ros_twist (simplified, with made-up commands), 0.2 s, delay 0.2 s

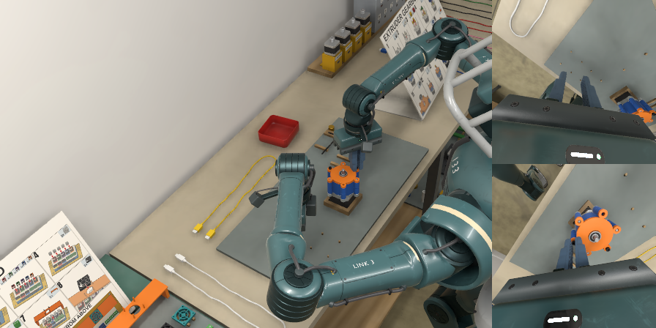R 405 -17 128, 0 0 -100, 49 87 0, 7. L 376 266 144, 0 0 -100, 57 -82 0, 29. Base. Camera -209 940 1193, 54 -50 -68, -74 -66 -10

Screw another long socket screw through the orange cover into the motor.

right_twist: {linear: {x: 0.005, y: 0.002, z: 0.000}, angular: {x: 0.01, y: 0.00, z: -2.06}}
right_gripper: {position: 0.017}
left_twist: {linear: {x: 0.000, y: 0.000, z: 0.000}, angular: {x: 0.00, y: 0.00, z: 0.00}}
left_gripper: {position: 0.029}
cmd_vel: {linear: {x: 0.000, y: 0.000}, angular: {z: 0.00}}
